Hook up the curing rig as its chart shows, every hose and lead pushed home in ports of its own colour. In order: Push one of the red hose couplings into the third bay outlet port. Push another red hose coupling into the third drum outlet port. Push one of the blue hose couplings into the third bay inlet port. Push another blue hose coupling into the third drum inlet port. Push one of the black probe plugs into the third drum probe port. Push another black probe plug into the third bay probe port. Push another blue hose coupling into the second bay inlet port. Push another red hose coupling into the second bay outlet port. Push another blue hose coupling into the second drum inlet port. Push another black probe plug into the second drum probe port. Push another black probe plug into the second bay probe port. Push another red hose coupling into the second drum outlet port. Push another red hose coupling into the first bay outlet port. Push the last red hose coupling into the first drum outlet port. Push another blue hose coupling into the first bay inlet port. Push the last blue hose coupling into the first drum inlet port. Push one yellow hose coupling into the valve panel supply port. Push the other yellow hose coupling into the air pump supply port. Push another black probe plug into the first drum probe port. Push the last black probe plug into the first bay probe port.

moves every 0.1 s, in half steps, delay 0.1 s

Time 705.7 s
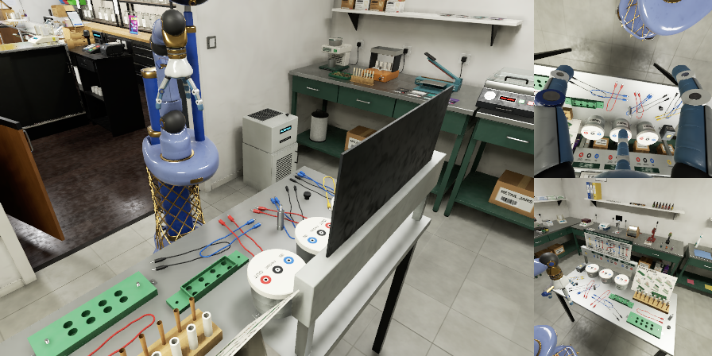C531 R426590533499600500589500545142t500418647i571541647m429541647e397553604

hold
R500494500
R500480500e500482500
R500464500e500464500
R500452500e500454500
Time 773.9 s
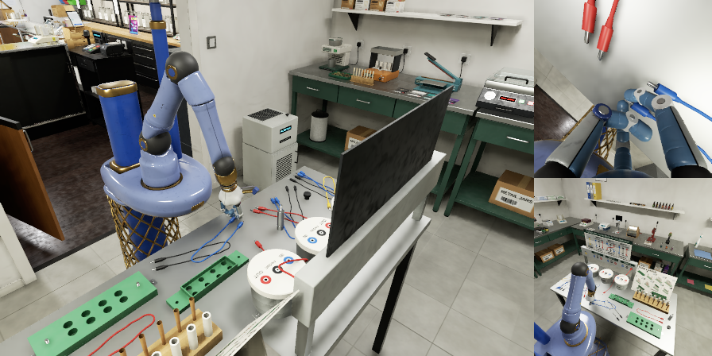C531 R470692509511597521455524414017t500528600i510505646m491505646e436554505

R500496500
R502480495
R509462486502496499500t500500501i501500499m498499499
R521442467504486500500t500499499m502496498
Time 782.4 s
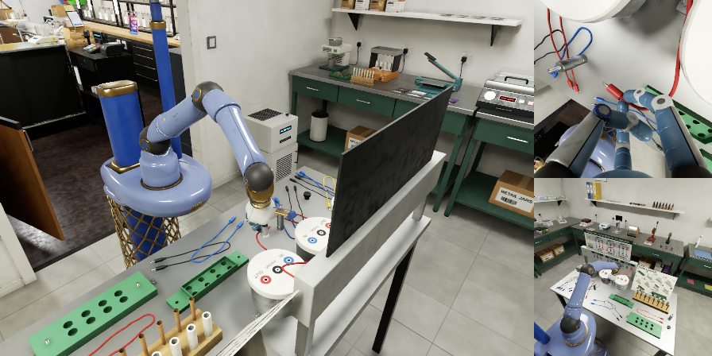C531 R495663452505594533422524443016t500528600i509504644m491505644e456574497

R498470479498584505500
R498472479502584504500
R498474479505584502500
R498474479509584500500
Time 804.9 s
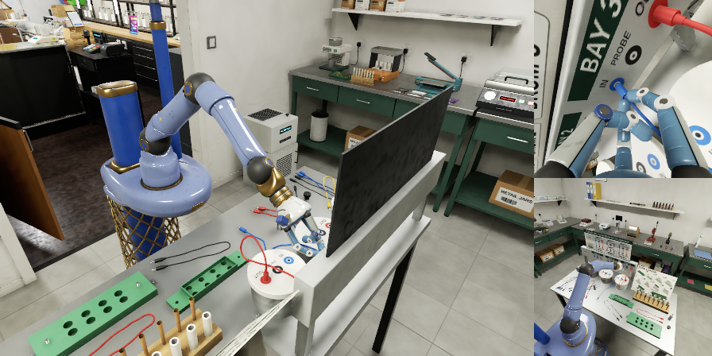C531 R532643408560560448458580543018t500528600i511508646m494506644e450568498

R504502495493502490500e496500493
R508498489t500500501
R512494485
R513492482498500496500m509494494
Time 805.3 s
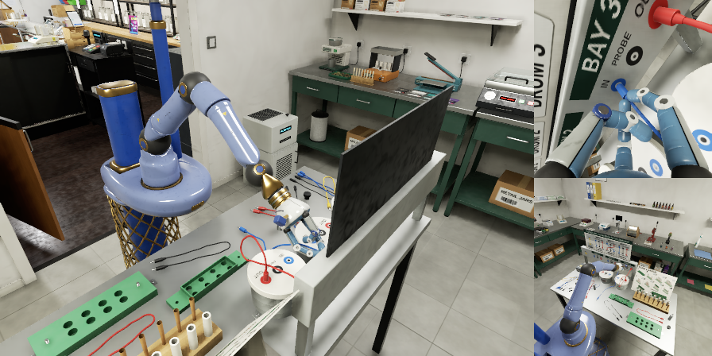C531 R532643408562556445462583541018t500528600i512509646m495507644e447566495

R512492480t500500501m509492494
R511494483
hold
R502500495
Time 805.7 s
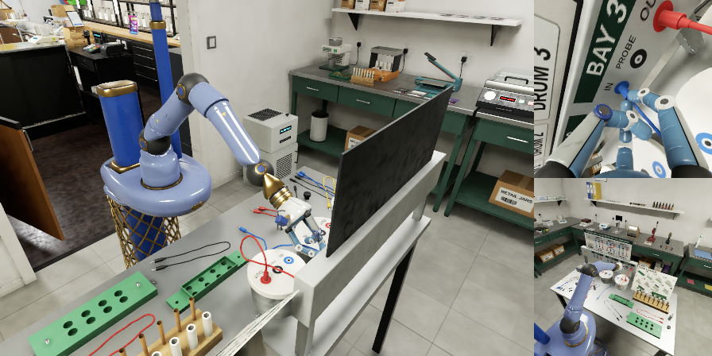C531 R533642407563555445462583541020t500528602i512510646m494510644e446567493

R496504500
R494506505t500500498
R490504507i492500496m510494494
R491500505i491500497m511497494
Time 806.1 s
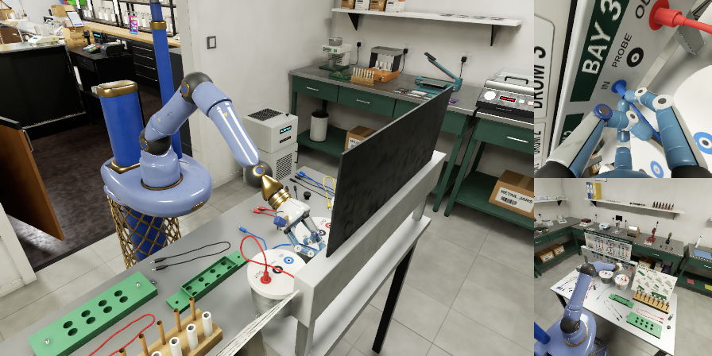C531 R532643408563554445463584540015t500528600i510505645m494504644e448567497

Rt500500501i491500497m512498493
Ri491499496m513498492
Rt500500502i490499496
hold
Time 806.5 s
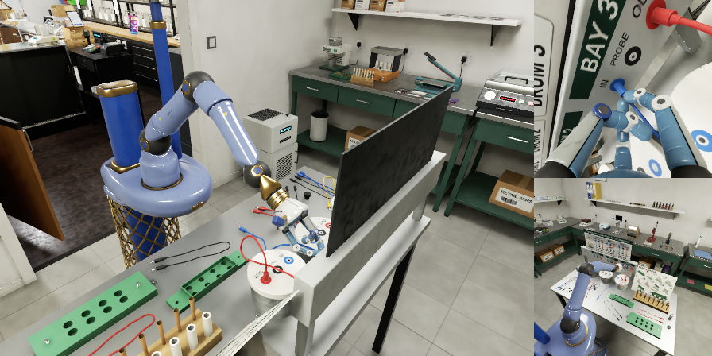C531 R531643408563554444463584540014t500528601i509505645m494504644e449566498

Ri507504499m492504500
Rt500500498m493504499
Ri507504499m493504499
Ri505503501m492505502
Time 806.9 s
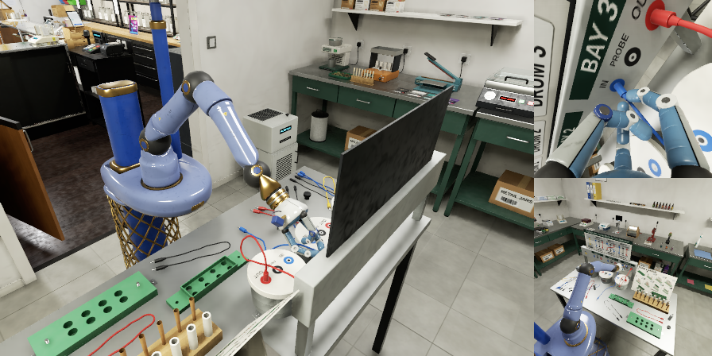C531 R531643408563554444463584540022t500528601i513508644m489507642e448566498

Ri501501502m496502503
Ri500500502m498501503
Rt500500501i499499502m501499502
Ri499499501
Rt500500502m501499501
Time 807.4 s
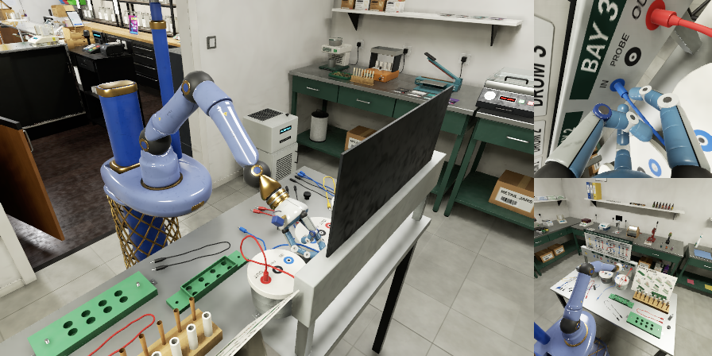C531 R531643408563554444463584540027t500528601i516509646m485509646e448566498

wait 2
R485492515
R470486529504502500500
R459488546521510496500
R455498552539518493500
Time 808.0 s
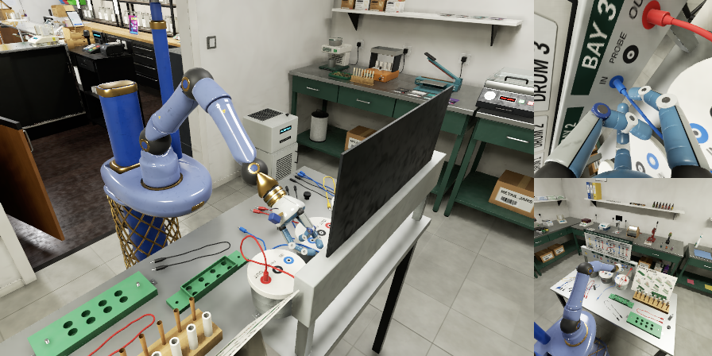C531 R527641412563555445464583542026t500528602i515509646m485509647e444561501

R460502545546522492500
R468498534541524492500
R475500531539522493500
R477506534545526495500e437506452
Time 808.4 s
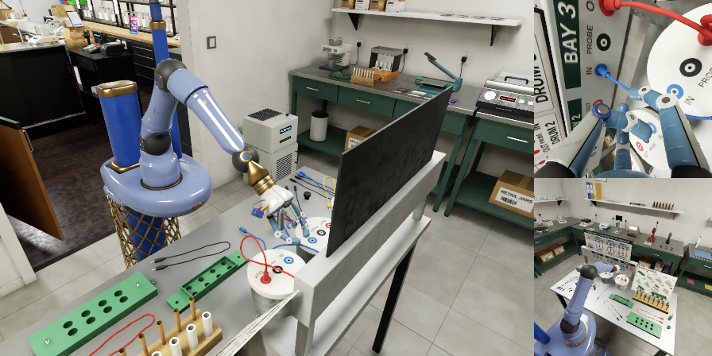C531 R520642420558565452476571567026t500528602i515509646m485509647e429557492

R474512536555534494500e450510460
R474516541563542495500e466512468
R475516538564546498500e478512471
R475516535564550501500
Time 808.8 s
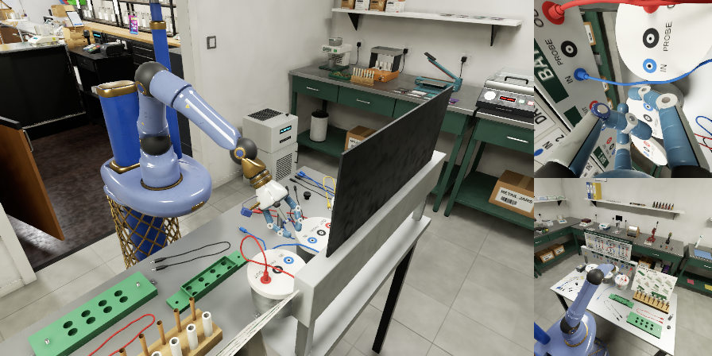C531 R514645429550580466503538593026t500528602i515509646m485509647e418558484

R479518533561552505500
R481518532558556508500
R481518532556558512500
R480518531553558515500
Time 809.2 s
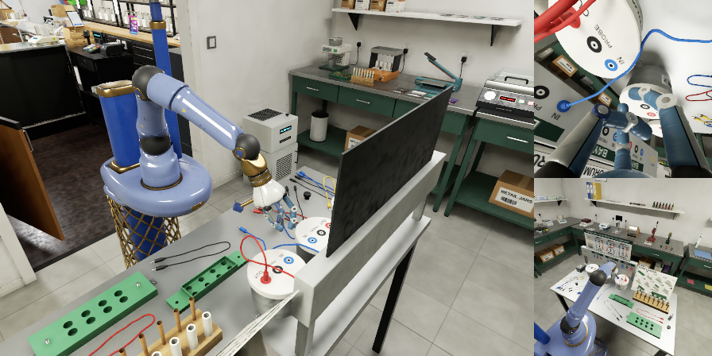C531 R509649436538591485539499592026t500528602i515509646m485509647e420561482

R481518528550560519500
R482520530549562522500
R483520529545562526500
R482520527541562528500
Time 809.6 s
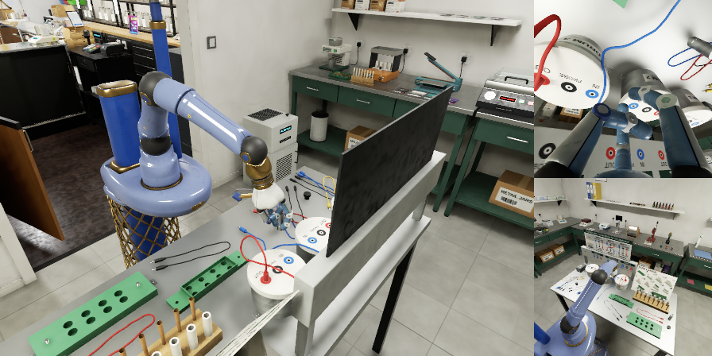C531 R506653442525597502571480567026t500528602i515509646m485509647e424564480

R482522527539562532500
R482524530534562536500
R482524530532562540500
R482524530528560542500
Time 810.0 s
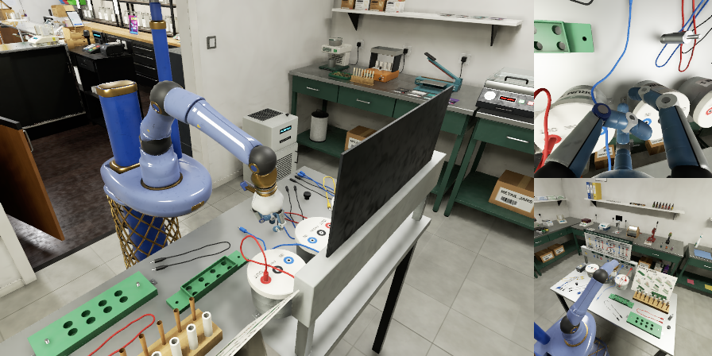C531 R501658450506597524598489518026t500528602i515509646m485509647e434571477

R482526530526560545500
R482530530523558549500
R483532532520556553500
R481532532517554554500
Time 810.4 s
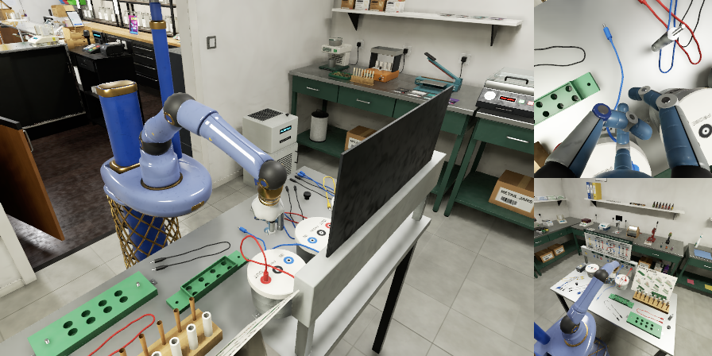C531 R497663456489590542595522476026t500528602i515509646m485509647e442580475

R479534533513552556500
R476540537510550558500
R475544540508548559500
R475548540505542554500
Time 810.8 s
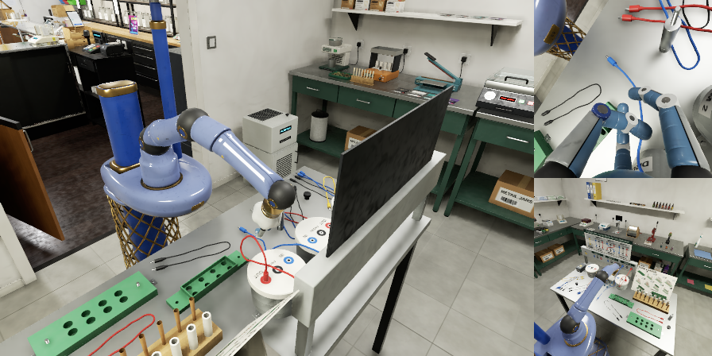C531 R492669463475580555569555452026t500528602i515509646m485509647e448588475

R477552539502530544500
R481548532501518529500
R489536522501508515500
R494522510
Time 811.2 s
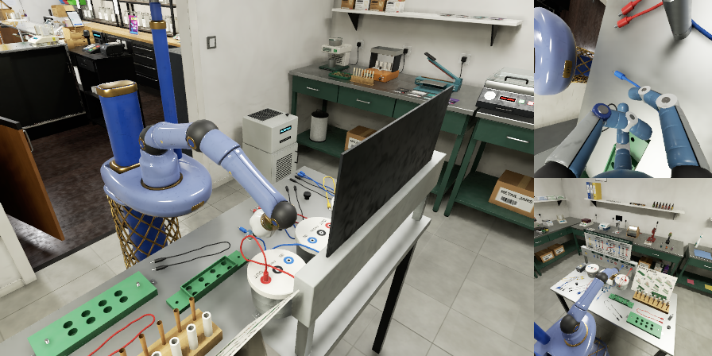C531 R487680472464568564534573441026t500528602i515509646m485509647e454596475

R497512504
R498506501499500498500
R498502501
hold
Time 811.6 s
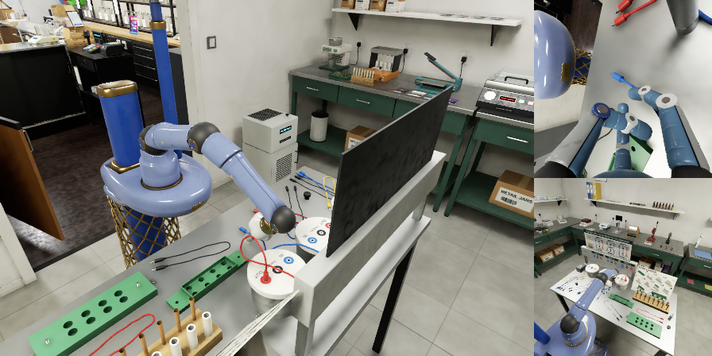C531 R487682473464568564533573441026t500528602i515509646m485509647e454597475

hold
hold
R492512520500488500500
R483522538500476500500
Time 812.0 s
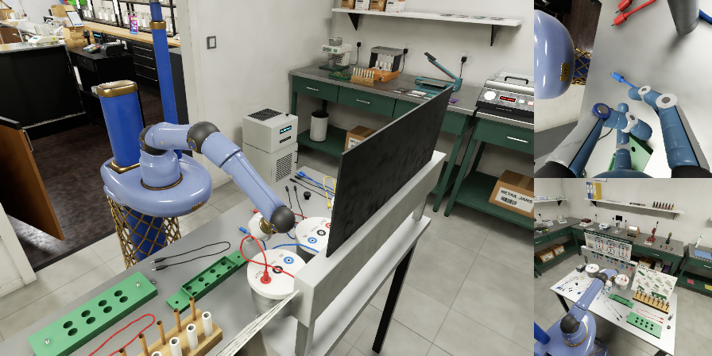C531 R486683473464568564534573441026t500528602i515509646m485509647e454597475

R480528549500470500500
R481528546500472500500
R488526533500482500500
R494522519
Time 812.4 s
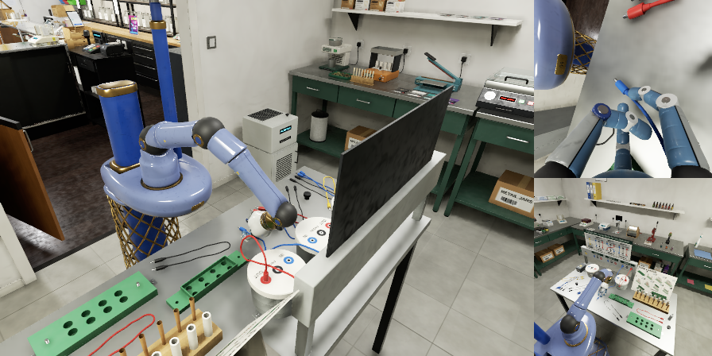C531 R482689483452568555545573449026t500528602i515509646m485509647e457595480

R497518508
R498514501
hold
Ri500502501m499503501
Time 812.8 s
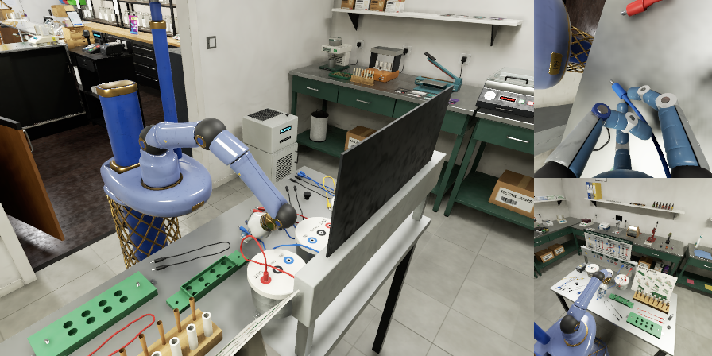C531 R482692484451568555545573449024t500528602i515507646m486506646e458596480

R498504501i499505502m498506502
Ri499507502m498508502
Ri499509502m497510502
Ri500511502m497512503
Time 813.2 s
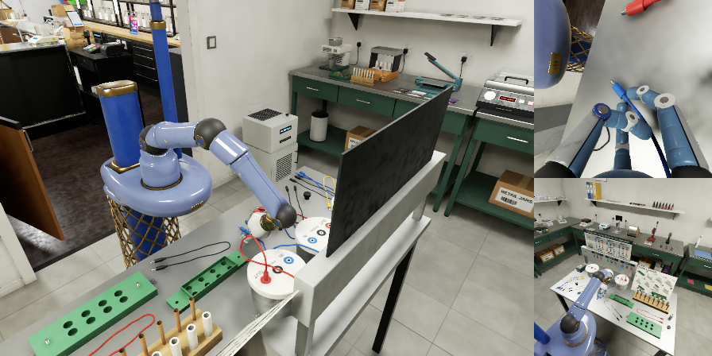C531 R482691484451568555545573449024t500528602i514507646m485507646e458596480

Ri501512502m496513503
Ri488494495m511494496
Ri485491491m515492491
Ri487492492m513492492
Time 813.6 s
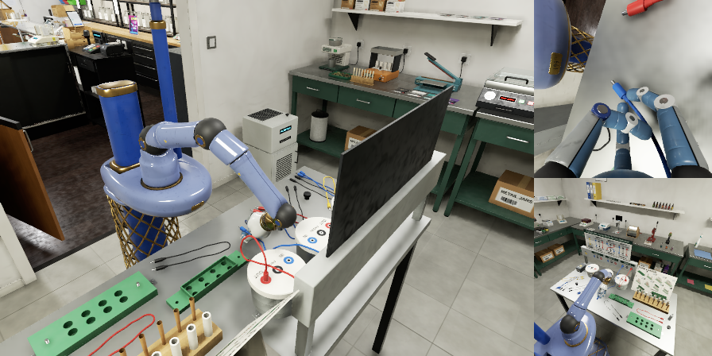C531 R481692484451568555545573449016t500528602i509504644m490504644e458596480

Ri490496493m510496494
Ri489498494m511499495
Ri489498494m511499495
Rm511498495
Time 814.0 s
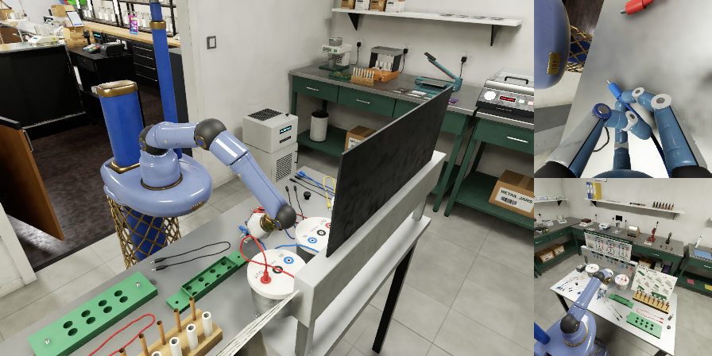C531 R481692484451568555545573449015t500528602i508502643m490501643e458596480

hold
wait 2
R492482493
R486462482497498499500
R490438463488498490500
